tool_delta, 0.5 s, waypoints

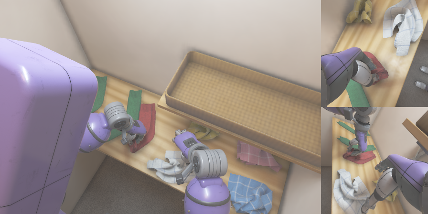R 37 785 258, 0 100 0, -40 0 92, 96, tips 15 -12 123, 21 106 124, 4 107 125, -13 107 122. L -161 901 347, -38 90 -21, -79 -43 -44, 0, tips 17 -44 122, 21 -59 126, 5 -54 124, -13 -51 122. Base. Camera 1748, -4 87 49, 100 5 0

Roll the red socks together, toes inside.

R500500500t500500500i500500500m500500500r500500500 L501477503475500500500t505464477i498527487m500511494r500500500 B500500500
